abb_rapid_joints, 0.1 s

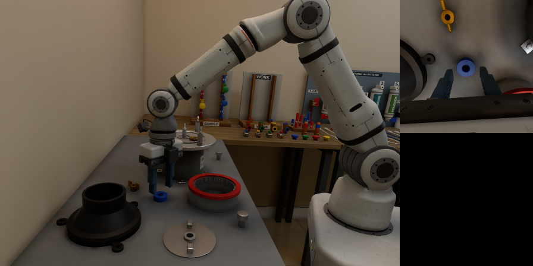R joints -19 30 101 0 50 39, 566 180 860, 0 0 -100, -33 -94 0, 47. Torso joints 393. Camera 268 748 1175, 32 -91 -25, -94 -34 6
MoveAbsJ [-19.5,29.6,100.5,0.3,50.0,38.7], vmax, fine, tool0;
g_MoveTo 46.6;
Set_torso [393.4];

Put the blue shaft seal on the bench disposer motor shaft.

MoveAbsJ [-19.5,30.7,100.9,0.3,48.5,38.7], vmax, fine, tool0;
